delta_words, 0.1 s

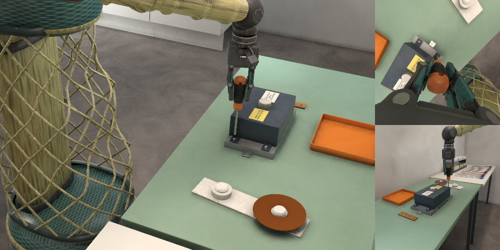R 163 692 1250, 0 100 0, -100 0 4, 30. Camera 1701, 2 54 84, 100 -3 0

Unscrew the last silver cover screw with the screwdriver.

R left 1 down 1 ccw 26 close 9
